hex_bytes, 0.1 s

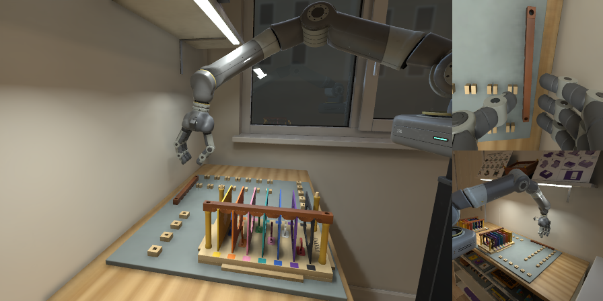R -121 221 894, -18 98 3, -97 -18 17, 28, tips 0 -27 176, 30 24 179, 0 24 178, -30 25 178. Base. Camera 361, 0 21 98, 100 -1 0

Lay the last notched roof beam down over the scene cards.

7F97EB8BC800800800D13800800800800800800800800800800800800800800800
